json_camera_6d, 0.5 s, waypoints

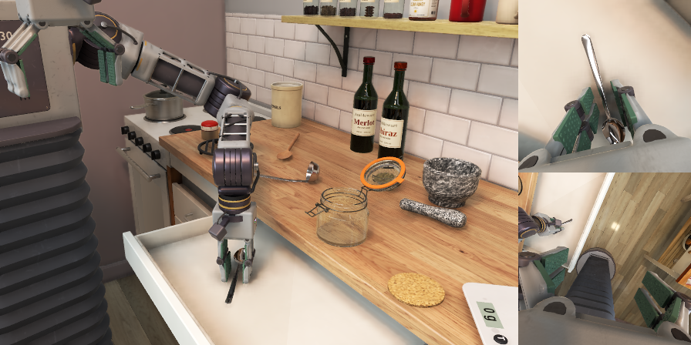R -263 -116 612, 0 93 36, -75 24 -62, 112. L -47 204 938, 1 93 36, -99 -4 13, 32. Camera 1421, 0 -93 -36
{"right": {"position": [-0.263, -0.116, 0.612], "rotation": [0.666, 0.271, -0.695, -0.746, 0.241, -0.621], "gripper": 0.112}, "left": {"position": [-0.047, 0.204, 0.938], "rotation": [-0.135, 0.362, -0.922, -0.991, -0.041, 0.129], "gripper": 0.032}}

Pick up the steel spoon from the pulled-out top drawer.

{"right": {"position": [-0.263, -0.115, 0.612], "rotation": [0.666, 0.270, -0.695, -0.746, 0.242, -0.620], "gripper": 0.112}, "left": {"position": [-0.051, 0.180, 0.907], "rotation": [-0.112, 0.796, -0.594, -0.990, -0.041, 0.133], "gripper": 0.032}}
